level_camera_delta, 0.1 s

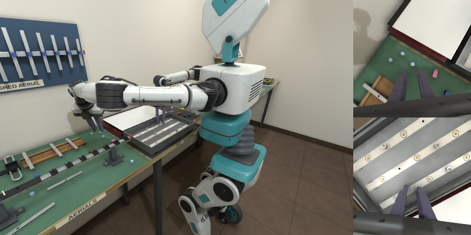R -87 468 928, 0 100 0, -98 0 -18, 24. L -401 434 759, -1 93 38, 100 0 1, 26. Base. Camera 1306, 1 42 91, 100 -3 0

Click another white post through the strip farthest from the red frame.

R500498500500500500500 B500500500
